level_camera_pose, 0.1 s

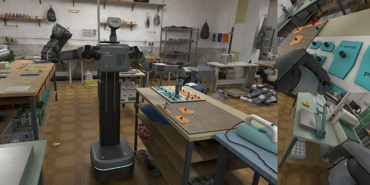R -592 184 1422, 0 100 0, -26 0 -96, 96, tips 17 -13 122, 29 106 123, 6 107 125, -18 107 121. L 406 547 1941, -1 100 -2, 27 3 96, 3, tips 17 -36 123, 24 -56 125, 6 -56 124, -13 -42 57. Base. Camera 583, 1 28 96, 100 -4 0
R352546605500600500474500404096t500500500i500500500m500500500r500500500 L601637735499600498527503596003t500500500i500500500m500500500r500500500 B500500500

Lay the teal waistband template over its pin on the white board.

L601637735499600498527503596000t500493498i500505499m500504498r500499500
